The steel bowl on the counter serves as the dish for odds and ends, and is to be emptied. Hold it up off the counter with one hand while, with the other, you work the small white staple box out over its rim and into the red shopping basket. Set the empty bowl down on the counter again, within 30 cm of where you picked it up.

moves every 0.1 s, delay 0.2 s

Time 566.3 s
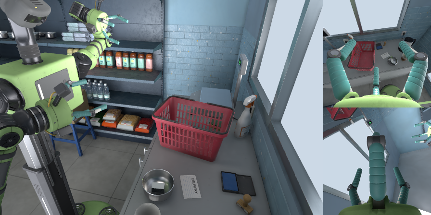C530 R446566378560507580420496560102e380622321 L452530470588529462476457413102e409554548

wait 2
L502500500499500501500
L504501500499501502500
L507502500498502503500
L510503500497502504500
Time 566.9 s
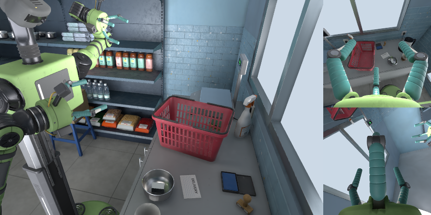C530 R446566378560507580420496560102e380622321 L452530470588529462476457413102e409554548

L514504500496503506500e511509500
L517506499495503507500e513510499
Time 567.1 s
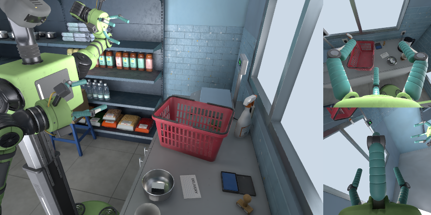C530 R446566378560507580420496560102e380622321 L453530470587530461476456413102e411554548

L520508497494505508500e516513498
L523510496494505510500
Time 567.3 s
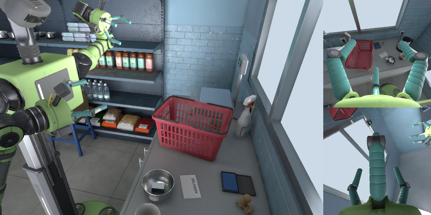C530 R446566378560507580420496560102e380622321 L455530470585532459477453415102e413556548

L526512494494506511500
L529515491494506512500
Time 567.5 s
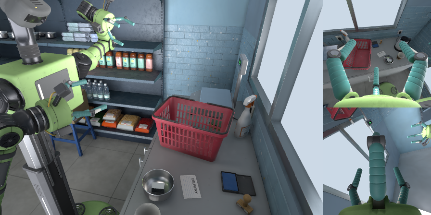C530 R446566378560507580420496560102e380622321 L458531470583534456477450417102e415558548

L531519487495507512500e527517492
L533523484495507513500e528517490
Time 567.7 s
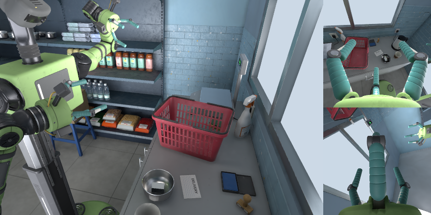C530 R446566378560507580420496560102e379622321 L462533469580537452477446419102e419560547

Re499500500 L533527479496508514500e532517487
Re500500499 L533531475498509515500e535516484
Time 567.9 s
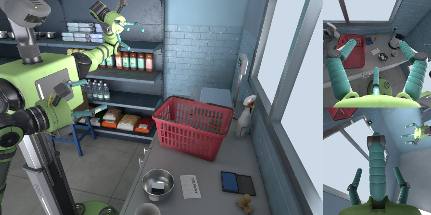C530 R446566378560507580420496560102e379622321 L468536467574542447478440423102e424563546

L532534469499509515500e537514482
L531539465501510514500e536512479
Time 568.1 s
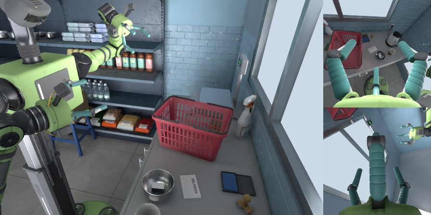C530 R446566378560507580420496560102e379622321 L474541464567546442480436426102e429566544

L528543460502510514500e535512477
L525547457504510513500e534509474
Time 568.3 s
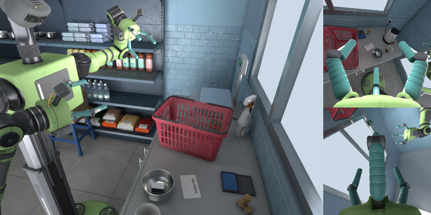C530 R446566378560507580420496560102e379622321 L480547460560551438481434427102e435568541

L521550455506510513500e533508473
L516553453508510512500e532507471
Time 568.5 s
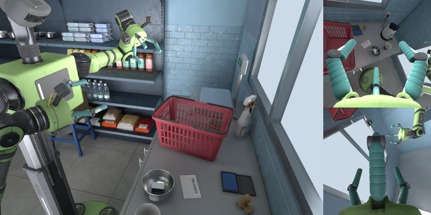C530 R447566378560507580420496560102e379622321 L485554453551557435483433428102e441571538

L512555453510510511500e531505469
L507557455512510509500e528501469
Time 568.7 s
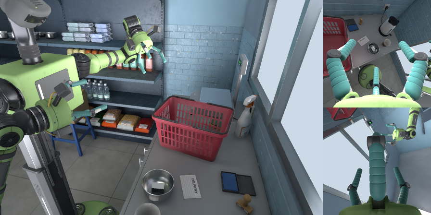C530 R447566378560507580420496560102e379622321 L488560447544561434484433427102e447572533

L504558458513510508500e526500468
L501558461514510506500e523500470
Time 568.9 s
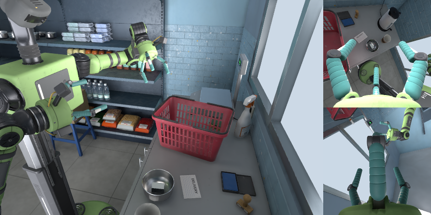C530 R447566378560507580420496560102e379622321 L491569439535567435484436425102e453573527

L498557466514510505500e521497469
L497555471515509503500e519496469
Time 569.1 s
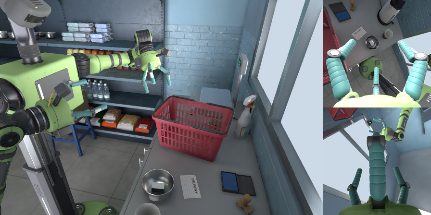C530 R447566378560507580420496560102e379622321 L493581430526575439482442421102e458573522

L496553476515508502500e516495472
Re498500501 L495550481515508501500e514495472
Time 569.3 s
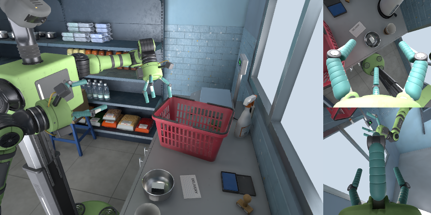C530 R447566378560507580420496560102e379622321 L493591423519581444479448417102e462573516

L496546486514507500500e512495475
L496542491514507499500e510496478
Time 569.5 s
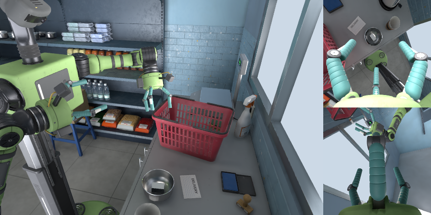C530 R447566378560507580420496560102e379622321 L492598420516584449476453415102e465572511

L498537494512506499500e509494479
L499532497511505499500e508495482
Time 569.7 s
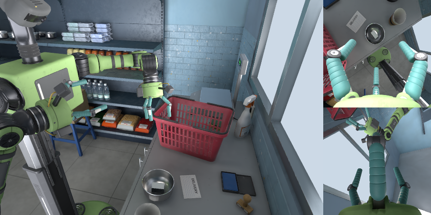C530 R447566378560507580420496560102e379622321 L491607416513589456473460412102e467571507

L499526498509504499500e505494483
L499521500508503498500e504496488
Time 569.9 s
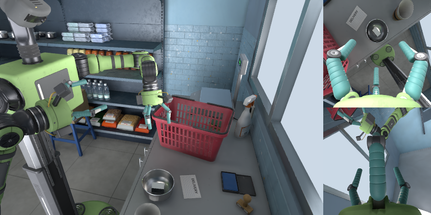C530 R446566378560507580420496560102e379622321 L491616415512593464468470410102e469571503

L500516501506503498500e503495489
L500511501504502499500e502498493
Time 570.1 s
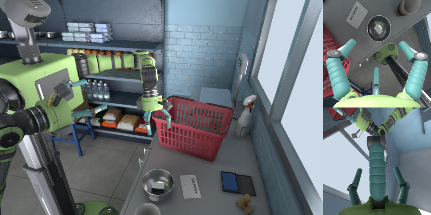C530 R447566378560507580420496560102e379622321 L491620414511594468466474410102e470570500

hold
L500502500501500500500
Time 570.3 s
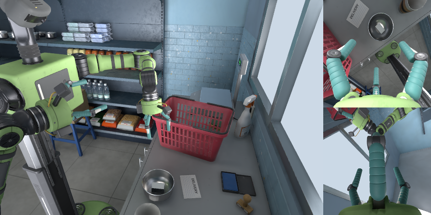C530 R447566378560507580420496560102e379622321 L491623414512595473464478409102e470569498

hold
hold
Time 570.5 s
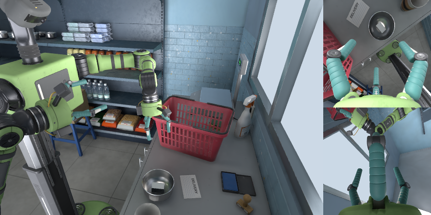C530 R446566378560507580420496560102e379622321 L491625414512596475463481409102e471569497

hold
R500503502497499500500
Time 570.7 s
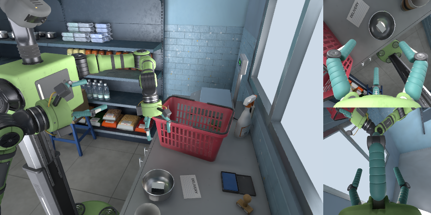C530 R447566378560507580420496560102e379622321 L491625414512596475463481409102e471569497

R501508503494497500500
R502515506488495500500
R504522508484494500500
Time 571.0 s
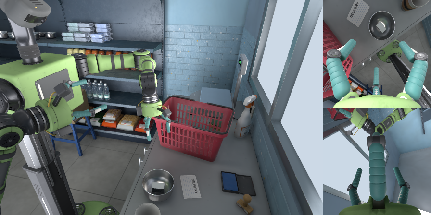C530 R446566378560507580420496560102e379622321 L491625414512596475463481409102e471569497

R504528509480493500500
R505532509479492500460 L500500500500500500460
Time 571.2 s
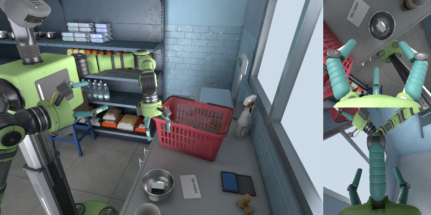C530 R447568379557512581418500558102e380621320 L491625414512596475463481409102e471569497

R506536508478492500460 L500500500500500500460
R507539507478491500460 L500500500500500500460
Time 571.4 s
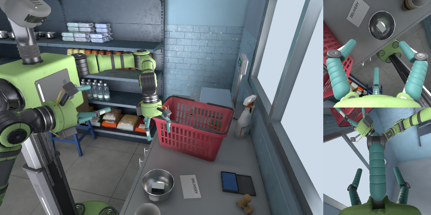C530 R447572381554521581416506554102e381619318 L491625414512596475463481409102e471569497

R507542506477491500460 L500500500500500500473
R508544505477492500479e511495500
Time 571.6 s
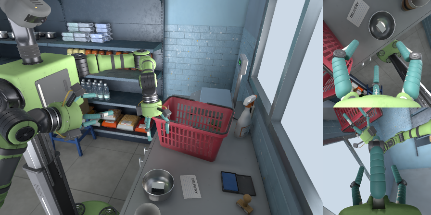C530 R448578382550531581414513549078e383617317 L491625414512596475463481409082e471569497

R509546504477492499500
R509547504478492499500
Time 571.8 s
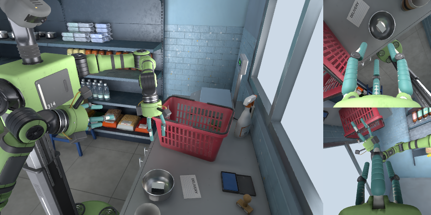C530 R449583383547539579412518543054e385615316 L491625414512596475463481409056e471569497

R511549503478492500500
R512551502478492500500
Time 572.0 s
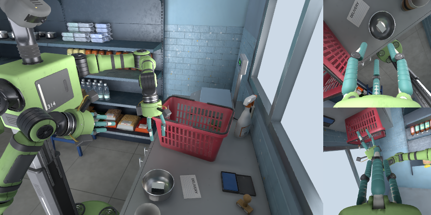C530 R451593384543552574409525534036e387615317 L491625414512596475463481409056e471569497

R513553501477492500500
R514554501477492500500
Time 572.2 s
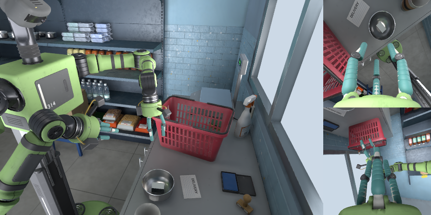C530 R453601385539561569408530526036e388615317 L490625414512596475463481409056e471569497

R515555501477492500500
R517557501478492500500
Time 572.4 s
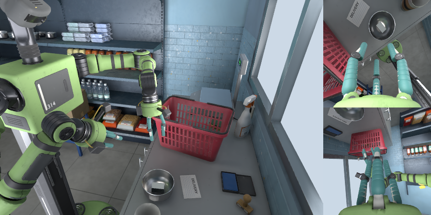C530 R455611385536570562407533517036e390615318 L490625414512596475463481409056e471569497

R518558501478492499500e516508516
R519559501478491499500e517509518
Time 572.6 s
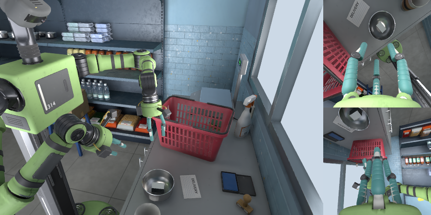C530 R457618385534576556407534510036e393615320 L491625414512596475463481409056e471569497

R521559502477492500500e518509520
R522559502477492500500e520507521
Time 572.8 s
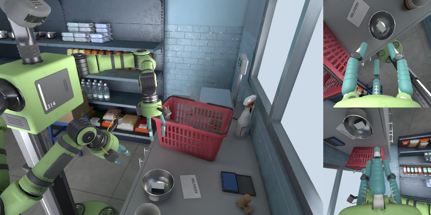C530 R461630385531584545406535499036e395616322 L490625414512596475463481409056e471569497

R523558503478492499500e520507523
R522555503480492499500
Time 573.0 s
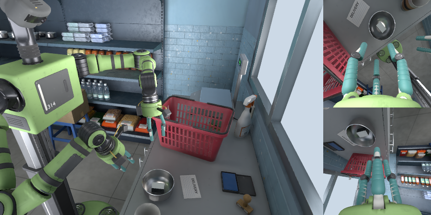C530 R463638386530588538407535491036e398618325 L490625414512596475463481409056e471569497

R519545503484494499500
R515534502488496499500
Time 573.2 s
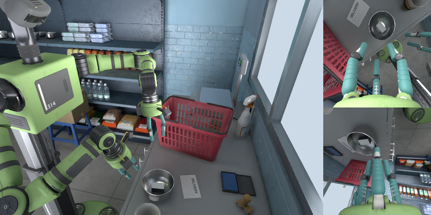C530 R467648386528592527407533482036e402619329 L491625414512596475463481409056e471568497

R509520502493498499500
hold
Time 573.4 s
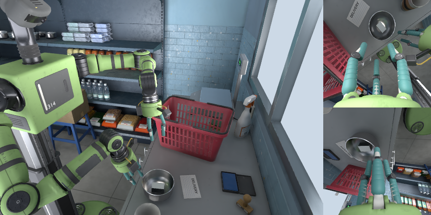C530 R472659387527595515409530472036e405620333 L491625414512596475463481409056e471569497

hold
R500500500500500500500
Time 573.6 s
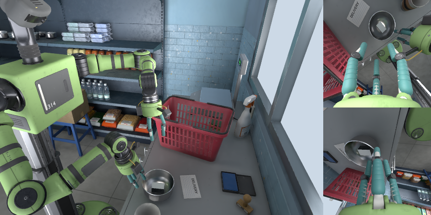C530 R474664387527596510410529469036e406621335 L491625414512596475463481409056e471569497

hold
hold
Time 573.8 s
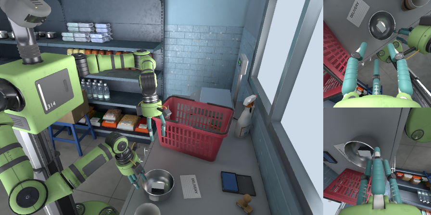C530 R474664387528596509410529469036e407621336 L490625414512596475463481409056e471569497

R501505501
R503512502
R505522504
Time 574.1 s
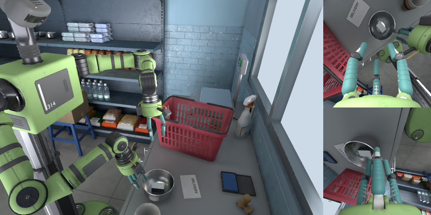C530 R474665387528596510410529468036e407621336 L491625414512596475463481409056e471569497

R507529505
R508530505
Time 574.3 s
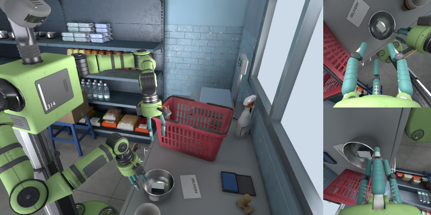C530 R475667388528596510410529468036e407621336 L490625414512596475463481409056e471569497

R507527504
R506521502
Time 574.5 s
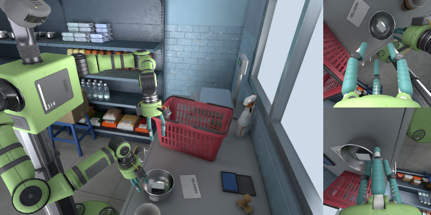C530 R476672389527596510410529469036e407622338 L490625414512596475463481409056e471569497

R504516501
R503510501 L500500500
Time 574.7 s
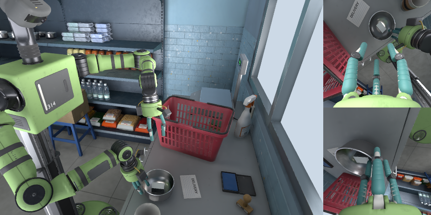C530 R477676389527596510410529468036e407623340 L491625414512596475463481409056e471569497

hold
hold
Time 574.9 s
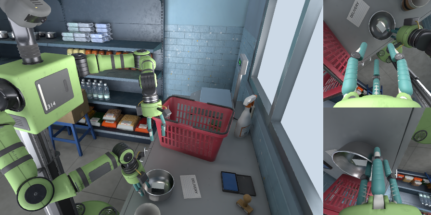C530 R478679389527596510410529469036e407624341 L491625414512596475463481409056e471569497

hold
R500500500500500500464
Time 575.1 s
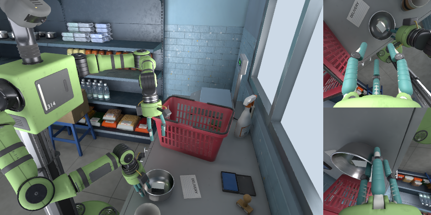C530 R478680390528596510410529469036e407624341 L491625414512596475463481409056e471569497

hold
hold
hold
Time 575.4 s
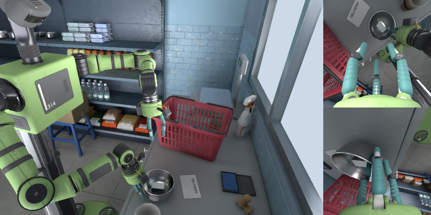C530 R478680390528596510410529469034e407624341 L491625414512596475463481409056e471569497

R500499500
hold
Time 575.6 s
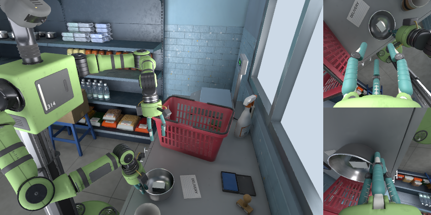C530 R478680390527596510410529469011e407624341 L491625414512596475463481409056e471569497

hold
hold
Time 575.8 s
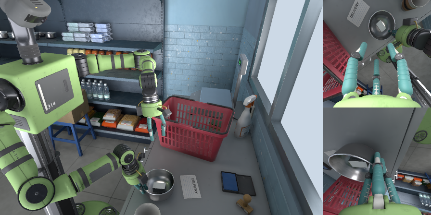C530 R478680390527596510410529468011e407624341 L491625414512596475463481409056e471569497

hold
R500498500
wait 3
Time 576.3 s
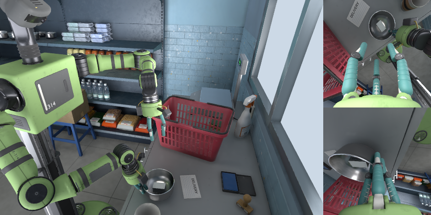C530 R478680390527596510410529468011e407624341 L491625414512596475463481409056e471569497

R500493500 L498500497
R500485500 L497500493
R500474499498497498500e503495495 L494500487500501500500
